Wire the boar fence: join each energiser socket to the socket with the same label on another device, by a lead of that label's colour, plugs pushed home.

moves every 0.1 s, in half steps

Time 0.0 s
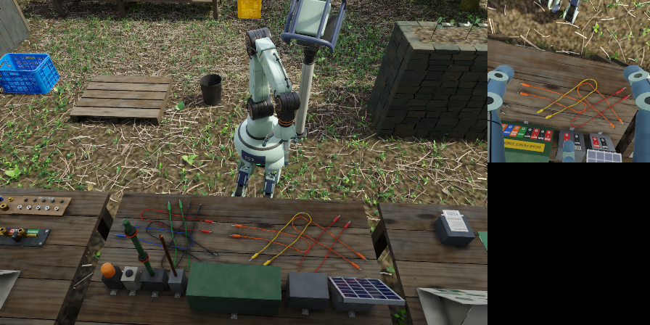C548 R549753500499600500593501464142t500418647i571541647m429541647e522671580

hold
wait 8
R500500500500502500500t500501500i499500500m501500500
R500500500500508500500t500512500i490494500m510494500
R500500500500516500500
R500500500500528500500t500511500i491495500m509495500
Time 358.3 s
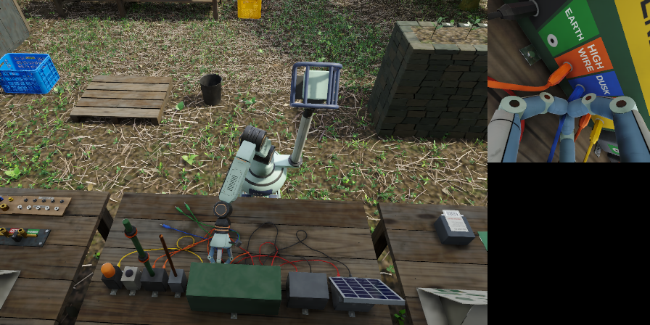C548 R483835399496558418412459475001t500491633i506503630m490503631e517756518

R496504475
hold
hold
R499506483t500507497i498499500m507499499
R500506489t500503498i502502501m504501500
R500504494t500497498i506504502m499504501
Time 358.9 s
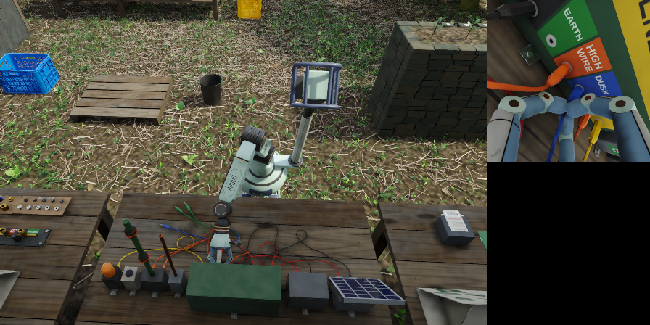C548 R483834399496557418412459475002t500490634i505503630m490502631e517756518

R500502497t500495499i508505503m497505502
R500496500t500491499i510506503m494507502
R500488506i508505502m494506501
R498480514t500493500i508505501m490508501
R495476526i504503500m491507501
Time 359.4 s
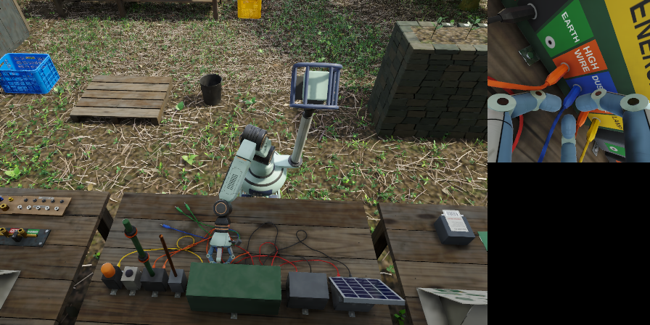C548 R483832400497557418413459475022t500481632i517510633m484509632e518754520

R488470546501502499500m492506500
R478468562503504497500m498502500
R474472563507514493500m502498500
R475480556511524488500
R479486543512528484500m503497500
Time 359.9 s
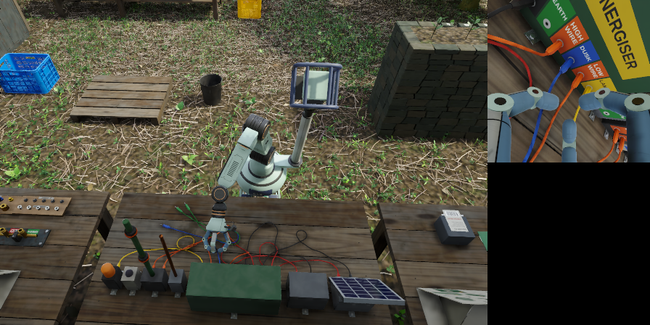C548 R477826413493560421409463480030t500478633i519511633m479513633e522748531

R484492535512528484500
R484494529511528485500
R483494530509530484500
R480494533508532483500
R479496538506534481500
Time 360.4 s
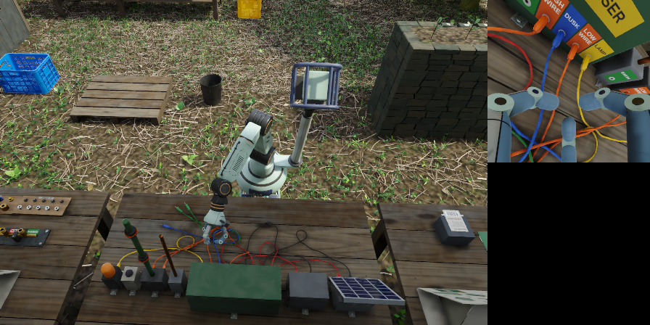C548 R471823423481571432402479505028t500478633i519511633m481511633e524745535

R473496544508538480500
R471496549506542479500
R467498554505548480500
R465500558505550480500
R463502558504550481500
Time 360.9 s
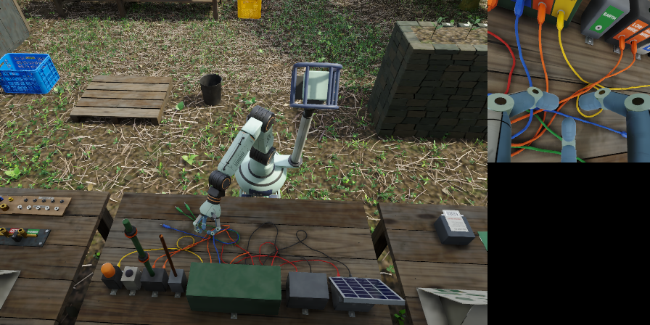C548 R462823437470579446410496543028t500478633i519511633m481511633e526744539

R461504560504552484500
R461506560504554490500
R460510558505554491500
R461514554508554494500
R462514552511554497500
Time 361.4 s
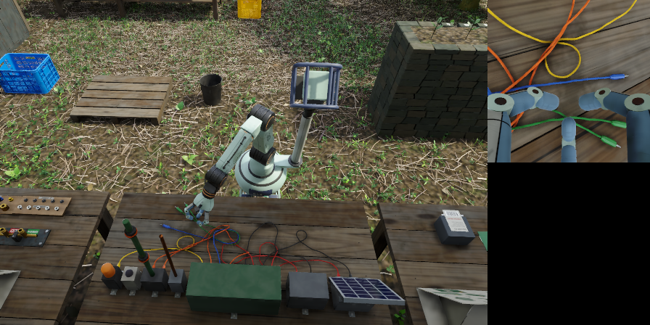C548 R450825454457584468441500581028t500478633i519511633m481511633e526743540

R465516549513554498500
R466520545514552499500
R468522538517552499500
R470522535520550499500
R474522528520546496500
